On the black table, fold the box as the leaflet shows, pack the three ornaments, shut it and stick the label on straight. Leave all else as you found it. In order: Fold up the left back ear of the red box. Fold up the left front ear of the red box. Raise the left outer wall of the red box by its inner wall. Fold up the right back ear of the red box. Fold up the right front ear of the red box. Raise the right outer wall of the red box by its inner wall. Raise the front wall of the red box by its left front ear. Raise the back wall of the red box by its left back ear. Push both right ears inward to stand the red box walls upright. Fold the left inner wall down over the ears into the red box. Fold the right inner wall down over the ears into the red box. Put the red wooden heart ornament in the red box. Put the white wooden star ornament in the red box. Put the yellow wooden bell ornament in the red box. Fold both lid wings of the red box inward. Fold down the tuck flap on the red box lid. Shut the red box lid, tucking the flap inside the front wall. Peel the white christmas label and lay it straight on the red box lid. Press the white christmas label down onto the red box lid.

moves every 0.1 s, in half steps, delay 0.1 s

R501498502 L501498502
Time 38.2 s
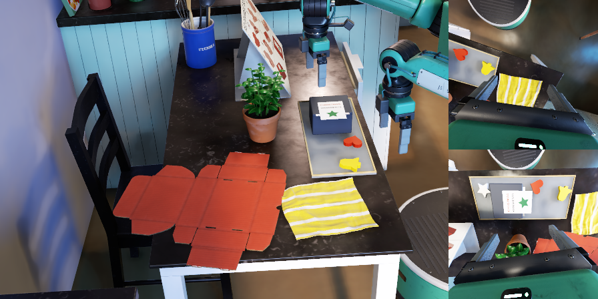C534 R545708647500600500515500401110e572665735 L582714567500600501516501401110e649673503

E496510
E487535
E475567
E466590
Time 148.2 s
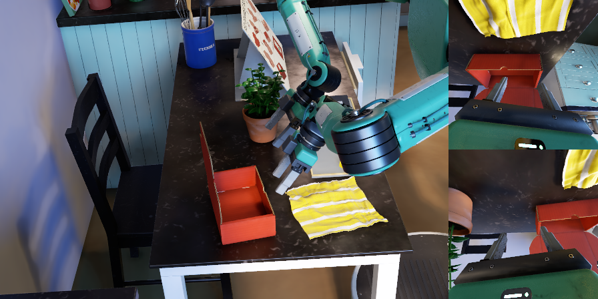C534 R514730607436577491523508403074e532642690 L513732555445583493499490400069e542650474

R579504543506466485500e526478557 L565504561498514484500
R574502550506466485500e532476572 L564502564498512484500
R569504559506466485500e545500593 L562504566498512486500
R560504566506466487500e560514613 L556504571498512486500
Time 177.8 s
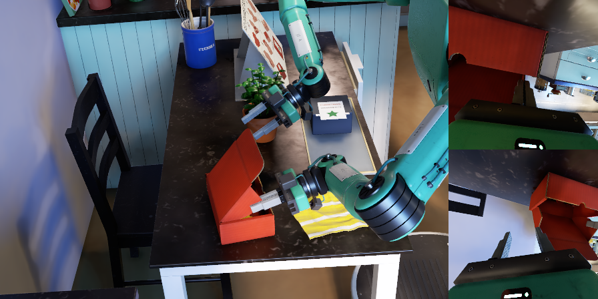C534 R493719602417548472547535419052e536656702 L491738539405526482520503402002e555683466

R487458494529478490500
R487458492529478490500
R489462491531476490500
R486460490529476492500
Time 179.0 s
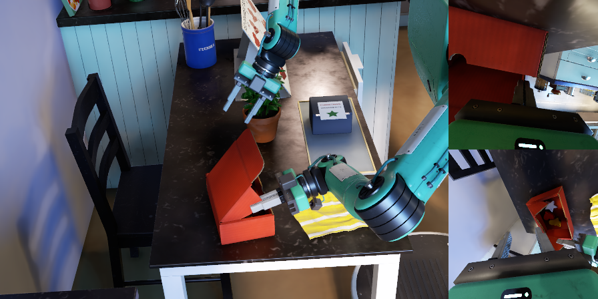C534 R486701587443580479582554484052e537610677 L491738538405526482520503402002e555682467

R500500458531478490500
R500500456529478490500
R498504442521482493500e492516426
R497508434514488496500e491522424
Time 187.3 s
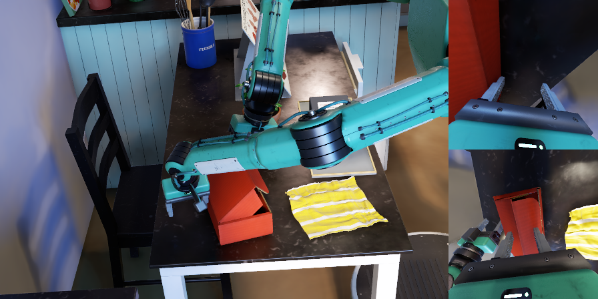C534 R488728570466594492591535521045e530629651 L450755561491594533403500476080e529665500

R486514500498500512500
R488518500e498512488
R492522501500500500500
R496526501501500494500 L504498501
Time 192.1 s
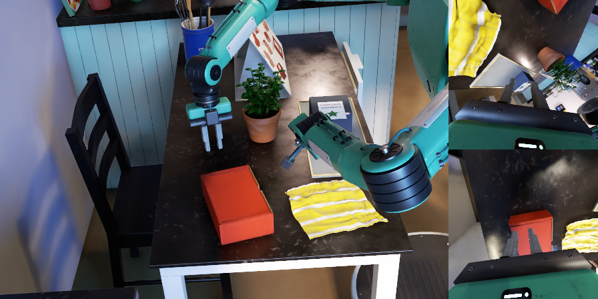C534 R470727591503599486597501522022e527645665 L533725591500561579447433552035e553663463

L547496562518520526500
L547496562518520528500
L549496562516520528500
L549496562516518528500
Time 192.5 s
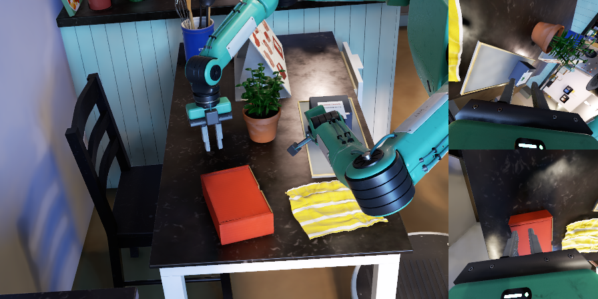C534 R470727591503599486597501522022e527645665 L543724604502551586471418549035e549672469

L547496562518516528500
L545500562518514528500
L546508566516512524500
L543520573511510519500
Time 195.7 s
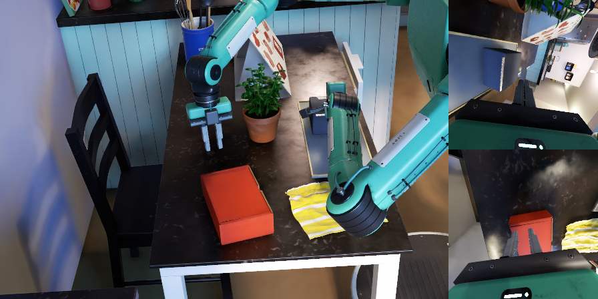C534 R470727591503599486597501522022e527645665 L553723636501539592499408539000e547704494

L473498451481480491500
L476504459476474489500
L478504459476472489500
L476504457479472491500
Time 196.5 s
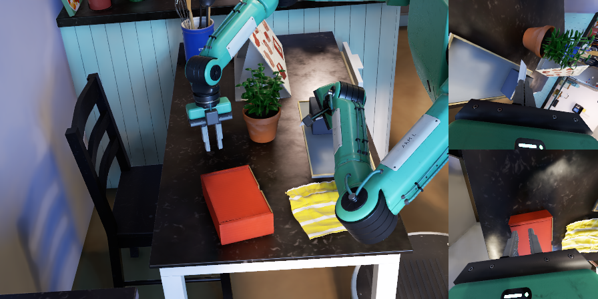C534 R470727591503599486597501522022e527645665 L541724616474565571467425557000e550702486

L474502459483466496500
L472502460486466498500
L470502460488466500500
L466500462490466501500
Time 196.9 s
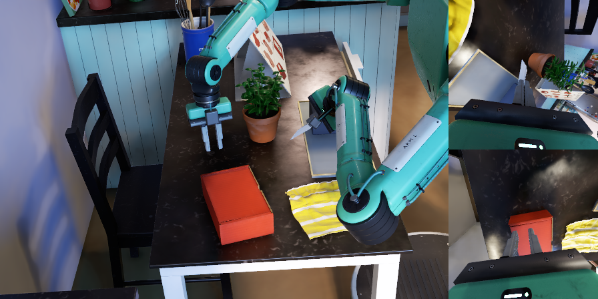C534 R470727591503599486597501522022e527645665 L536725608461572557452431555000e550702486

L465500465490464503500
L463500467491464505500
L461498469493466505500
L461498469495466507500
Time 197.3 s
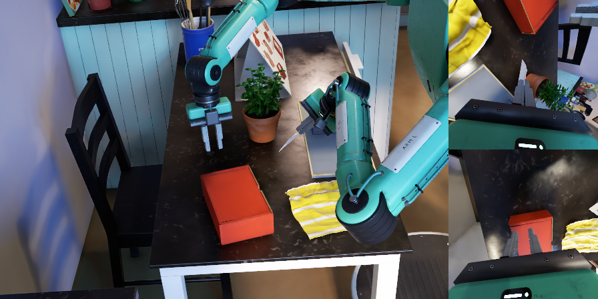C534 R470727591503599486597501522022e527645665 L526725599445575538439433544000e550704488

L461498467495464509500
L461498467495464511500
L461498469498466512500
L463498469500466514500
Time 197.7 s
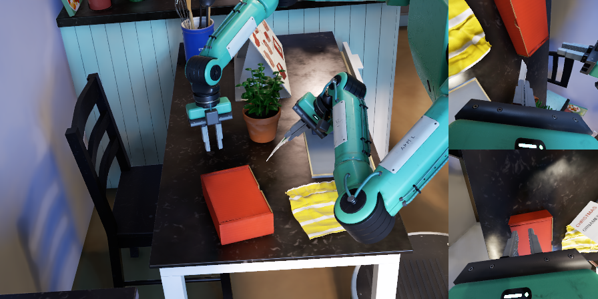C534 R470727591503599486597501522022e527645665 L517725591432571520435430528000e550706491

L463496467500466516500
L463494469501468518500
L461496469501470520500
L463496469503470520500
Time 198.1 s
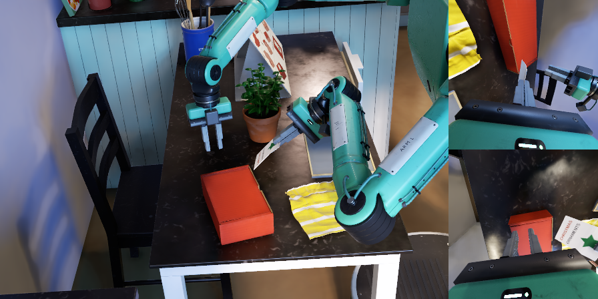C534 R470727591503599486597501522022e527645665 L508724584421561502440421512000e551709492

L463494469505470522500
L463492469505472523500
L463494469506474525500
L461494467506476525500
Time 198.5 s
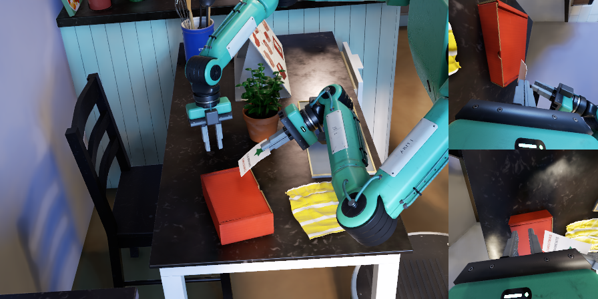C534 R470727591503599486597501522022e527645665 L500723577413547486453412497000e552711493

L459500465505478522500e501498494
L451524467502488514500
L445544471501496506500
L465534481
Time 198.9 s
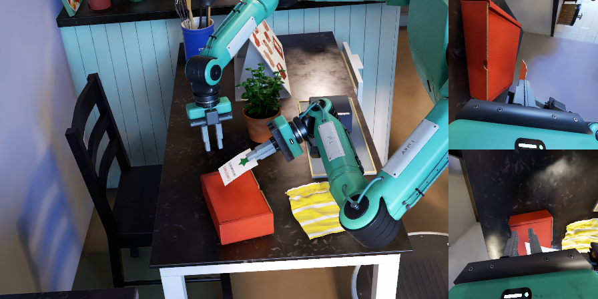C534 R470727591503599486597501522022e527645665 L489728569410537478464407491000e554711490

hold
L502498502
hold
L502500502
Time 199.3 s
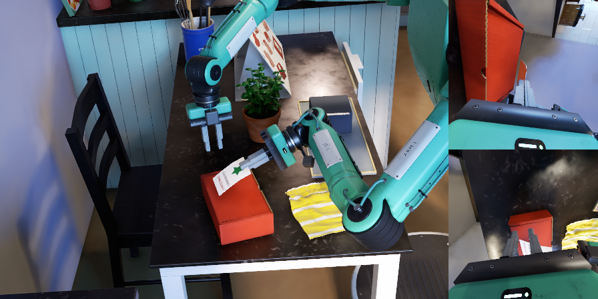C534 R470727591503599486597501522022e527645665 L487730568410537478464407491000e554711490

L498514500
R504502497 L498528500
R507514477 L504532501
R513526452500500498500 L511530505
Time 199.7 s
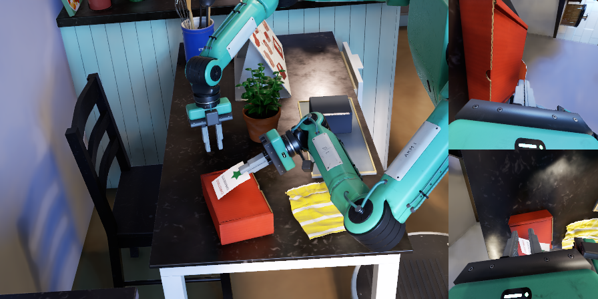C534 R470727590503599486597501522022e527645665 L487734568410537478464407491000e555712490

R517532433 L513526504500502498500
R520536426 L510522503
R520536428500500500500e504534427 L508522501
R517536437502500498500e507536424 L506520503
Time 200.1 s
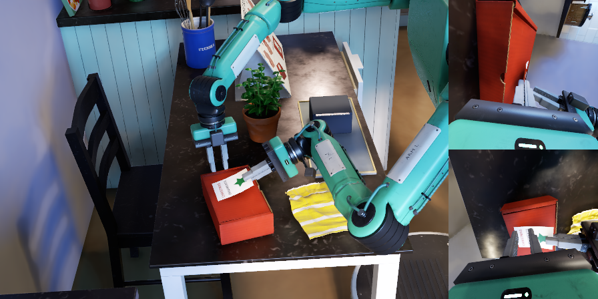C534 R473735575504599487597499522022e526652654 L489740569410538478463408491000e557714490

R512534458501500496500e510536442 L505510503
R507534481
R501524496
R504520501
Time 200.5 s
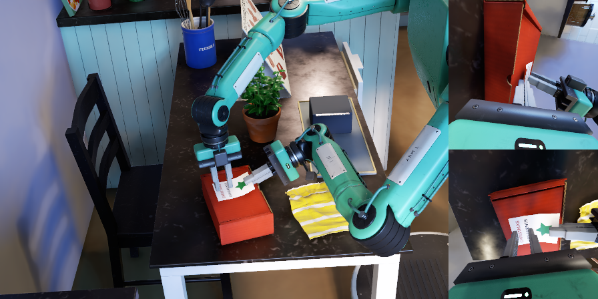C534 R475743567506599488597496522022e528658642 L489743569410538479463408491000e558716490

L502498502
R504510501500500498500
hold
hold
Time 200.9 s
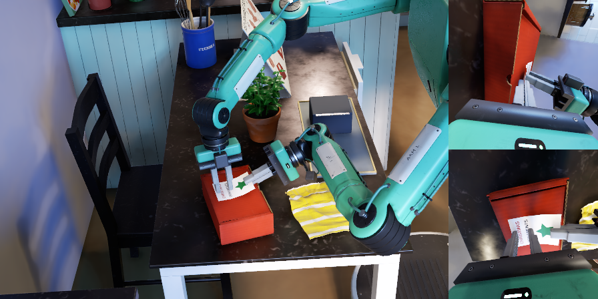C534 R475744567506599487597497522022e528659642 L489743569410538478463407492000e558715490

L502494502500500502518
L502492502
L504490501502500500500e494492501
R504510501500500500500 L511490505
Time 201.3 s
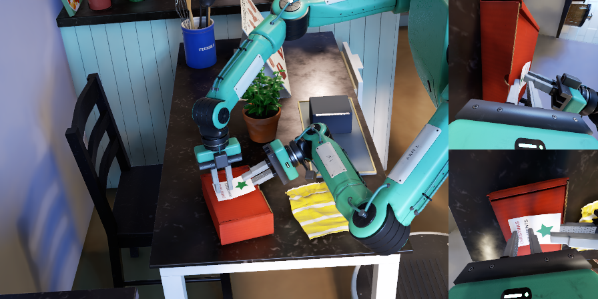C534 R475744567506599488597497522022e528659641 L489742569410537478464407492017e558715490

R503510504499500506500 L525492509
R503510504496500513500 L538496509
R503510504494498517500 L550496511
R505506503496498515500 L562488511500500498500
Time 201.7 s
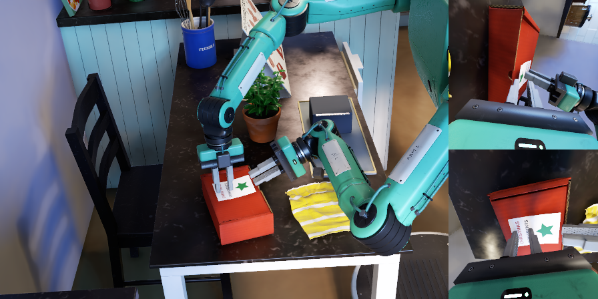C534 R475744567499599486597504522022e528658644 L495740570410538479463407491018e558715491

R505492503499500504500 L568466496500504488500
R509476505501500492500e499490496 L567446472503510479500e508474454
R534474509502500488500 L557444446505512475500e516454425
R559488514502500488500 L546452425504512473500e531442405
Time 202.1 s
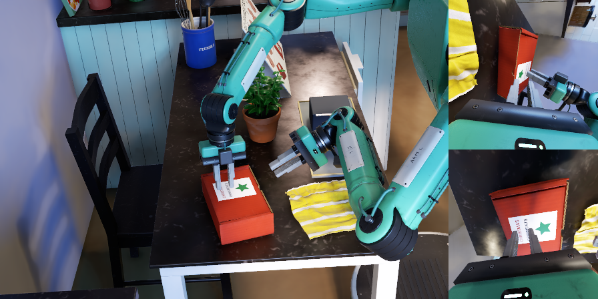C534 R476741568499599485597505522022e527654647 L509733567414548484453412491018e561715486

R548508513 L538460414504512473500e545430393
R523520507502500498500 L533466417503510475500
R508524503 L519478447502506484500
R504520501500500502500
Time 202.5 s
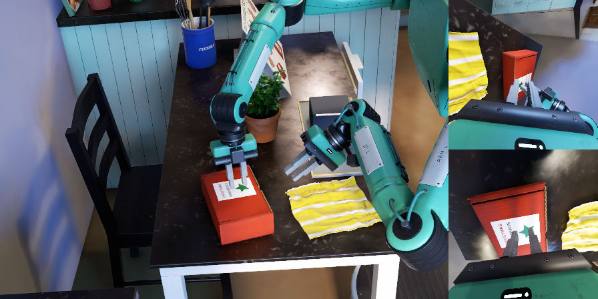C534 R484744569503599487597500522022e527653650 L517724548424564493436423494018e571699462

R503512504497500510500 L502498502
R503512506495500519500 L501500504
R503512506496500515500
hold
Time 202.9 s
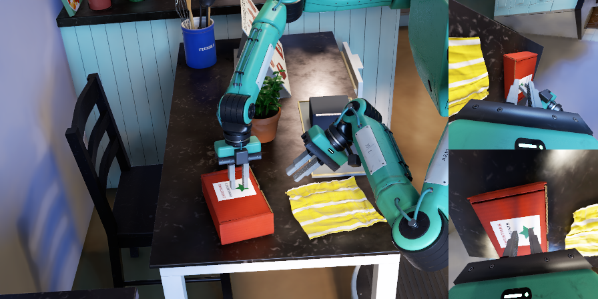C534 R484744569493598484597510522022e527650653 L517724548424565492436424494018e571699462

R501512504
hold
hold
hold
hold
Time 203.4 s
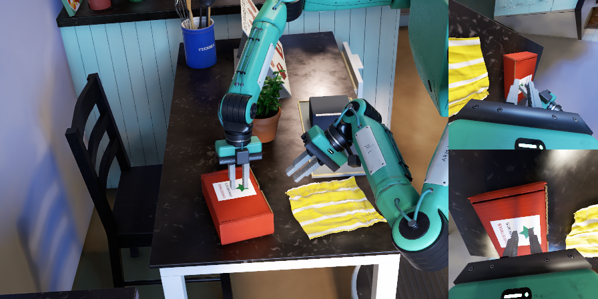C534 R484744569493599484597510522022e527651653 L517724548424565492436424494018e571699462

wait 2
R501476506502500498500
R499440508501500496528e501466508
R493418521499500494500e501456522
R490422542501500494500 L505496503
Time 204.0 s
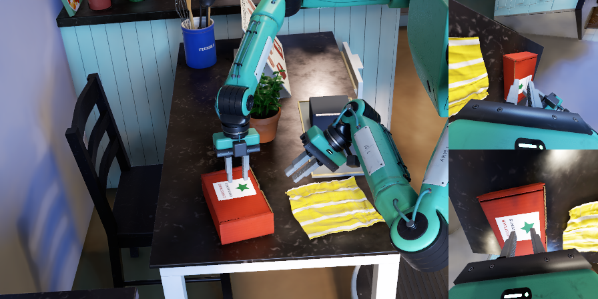C534 R483734571497599485597507522050e527644655 L517724548424565492436424494018e571699462

R484438561501500494500 L503498504
R480452570501498494500
R476458574501500492500e504484546
R480462570503500493500
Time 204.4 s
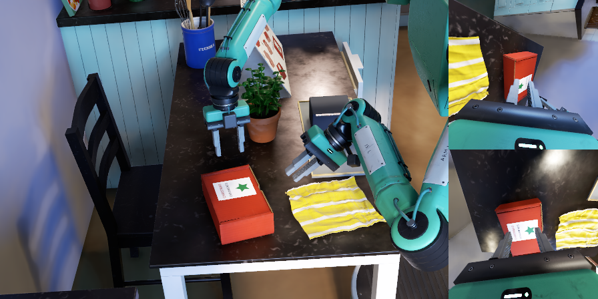C534 R479722585502599486597501522050e527639667 L517724549424565492436424494018e571699462

R488474544501500496500
hold
hold
hold
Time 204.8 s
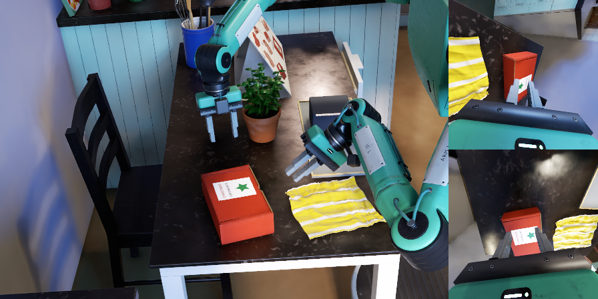C534 R477719591504599486597499522050e528638670 L517724549424565492436424494018e571699462

hold
hold
R503498504
hold
hold
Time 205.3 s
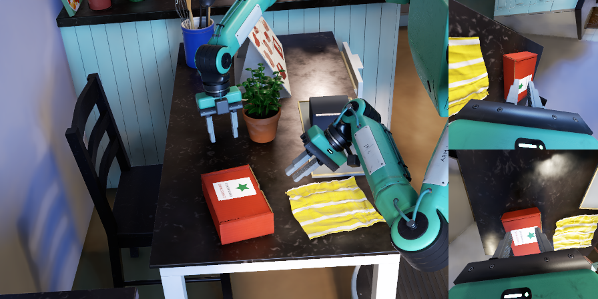C534 R477719591504599486597499522050e528638670 L517724549424565492436424494018e571699462

hold
hold
hold
hold
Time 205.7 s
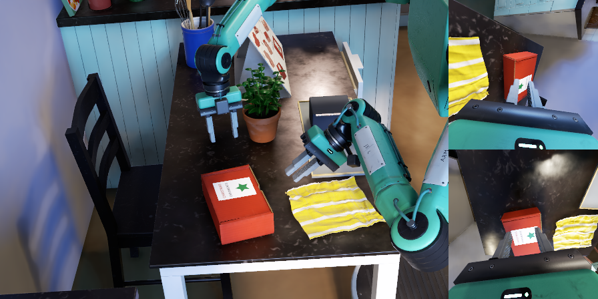C534 R477719591504599486597499522050e528638670 L517724549424565492436424494018e571699462

hold
hold
hold
hold
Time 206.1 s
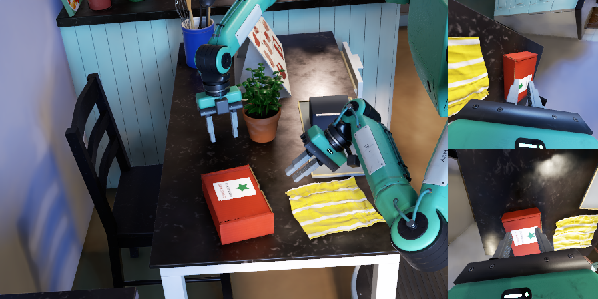C534 R477719591504599486597499522050e528638670 L517724549424565492436424494018e571699462

done
